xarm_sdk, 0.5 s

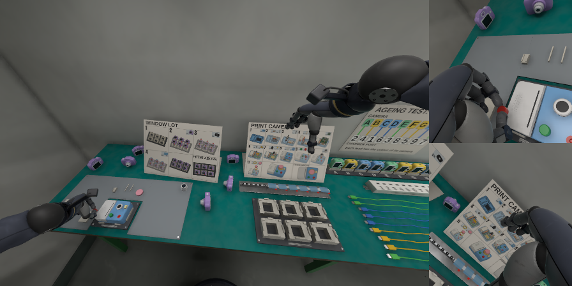R 450 -307 387, 0 0 -100, 100 0 0, 96, tips 15 -12 123, 21 106 124, 4 106 125, -13 107 122, -28 104 102. L 447 442 74, 7 -10 -99, -83 -56 0, 3, tips 18 -34 106, 18 -58 108, 7 -45 63, -10 -42 56, -22 -42 51. Base. Camera 134 -9 657, 76 -8 -65, -11 -99 0
right.set_servo_cartesian([450.4, -307.5, 387.2, -180.0, 0.0, 90.0])
right.set_gripper_position(850)
right.move_thumb(14.9, -12.0, 123.1)
right.move_index(21.1, 105.6, 124.2)
right.move_middle(3.9, 106.3, 125.3)
right.move_ring(-12.6, 106.7, 121.6)
right.move_little(-28.2, 104.4, 102.2)
left.set_servo_cartesian([447.5, 442.0, 74.2, -179.8, -6.8, -56.0])
left.set_gripper_position(24)
left.move_thumb(17.7, -33.7, 106.5)
left.move_index(18.3, -57.5, 108.4)
left.move_middle(6.6, -45.2, 62.9)
left.move_ring(-10.0, -42.4, 55.8)
left.move_little(-22.2, -41.6, 50.6)
base.move(0.0, 0.0, 0.0)

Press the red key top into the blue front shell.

right.set_servo_cartesian([450.8, -307.2, 387.1, -180.0, 0.0, 90.0])
left.set_servo_cartesian([430.8, 361.2, 65.9, -179.9, -6.9, -56.5])
left.set_gripper_position(0)
left.move_thumb(18.7, -43.7, 101.3)
left.move_index(19.7, -47.8, 102.8)
left.move_middle(6.6, -44.5, 62.7)
left.move_ring(-10.1, -42.6, 55.6)
left.move_little(-21.9, -41.6, 50.5)
